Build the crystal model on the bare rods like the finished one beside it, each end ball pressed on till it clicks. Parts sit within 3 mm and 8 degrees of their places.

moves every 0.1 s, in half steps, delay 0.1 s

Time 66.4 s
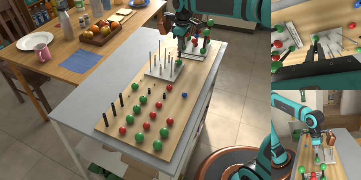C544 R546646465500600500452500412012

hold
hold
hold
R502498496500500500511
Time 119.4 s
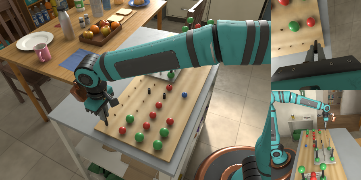C544 R459655375500600500452500412012

R521386531
R532382551
R545392572
R556408589
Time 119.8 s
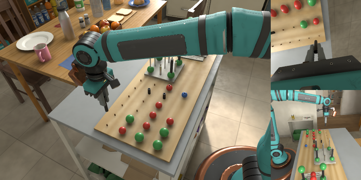C544 R464636382500600500452500412012

R563426603
R569438611
R571452617
R574464619
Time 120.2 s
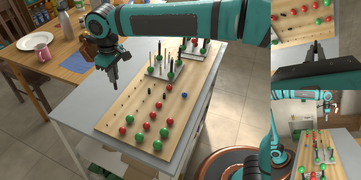C544 R475625399500600500452499412012

R574474621
R576480623
R576486623
R576490623
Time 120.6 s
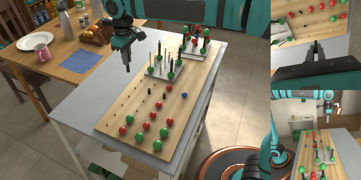C544 R487622420500600499452499412012

R576494623
R576496623
R571498617
R565500605
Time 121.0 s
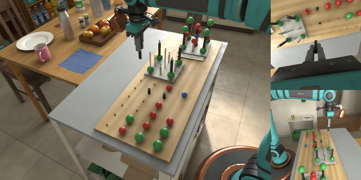C544 R500621440500600499452499412012

R554502588
R543504568
R528508545
R515510523
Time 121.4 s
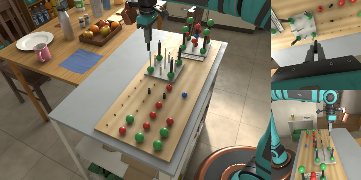C544 R508622452500600500452500412012

R506508510
hold
hold
hold
